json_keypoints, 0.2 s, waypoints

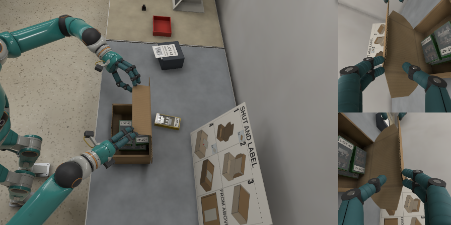R 647 -143 227, 66 68 -31, 40 3 92, 30, tips 0 -25 145, 12 23 147, -12 23 147. L 650 73 218, 67 -67 -32, -40 2 -91, 34, tips 0 24 146, 12 -28 147, -12 -27 146. Base. Camera 658 -546 1045, 13 52 -85, 99 -3 13
{"right": {"points": [567.7, -224.7, 264.5, 637.3, -143.8, 204.2, 657.3, -142.3, 250.2], "thumb": [0.0, -24.6, 145.3], "index": [11.5, 22.6, 146.5], "middle": [-11.5, 22.8, 146.6]}, "left": {"points": [568.8, 153.3, 256.4, 638.8, 73.9, 193.8, 660.6, 72.6, 243.1], "thumb": [0.0, 23.7, 145.6], "index": [11.5, -27.8, 146.7], "middle": [-11.5, -26.9, 145.6]}, "base": [0.0, 0.0, 0.000]}

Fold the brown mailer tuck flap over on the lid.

{"right": {"points": [567.1, -236.4, 280.8, 626.5, -151.9, 214.6, 653.3, -152.3, 257.5], "thumb": [0.0, -25.0, 145.3], "index": [11.5, 22.1, 146.6], "middle": [-11.5, 22.6, 146.5]}, "left": {"points": [568.0, 164.8, 273.1, 628.7, 81.4, 206.9, 655.5, 82.3, 249.3], "thumb": [0.0, 23.4, 145.7], "index": [11.5, -22.6, 146.8], "middle": [-11.5, -24.1, 146.5]}, "base": [0.1, 0.0, 0.000]}
